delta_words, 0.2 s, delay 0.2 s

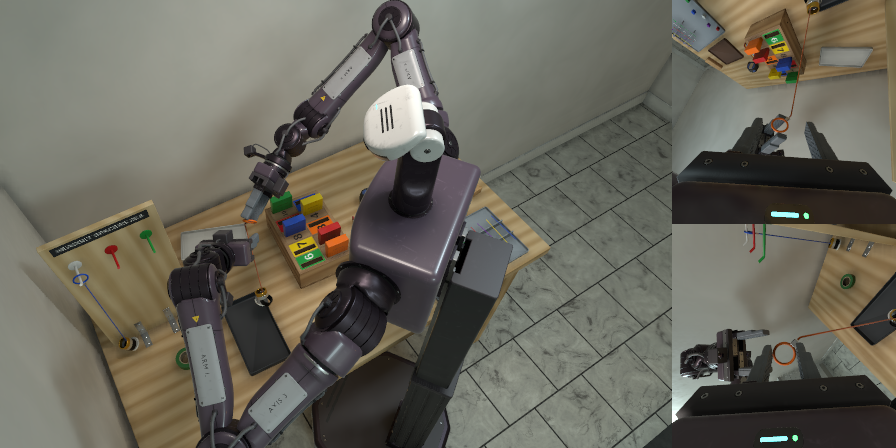R -191 988 744, -45 44 -78, 20 90 39, 34. L -204 976 669, 17 61 78, -98 17 8, 61. Base. Camera 1454, 1 81 59, 100 -1 0

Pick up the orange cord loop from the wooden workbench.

R left 3 down 21 near 11 tipaway 0 close 3 L right 2 down 5 away 5 tipaway 0 B500500500
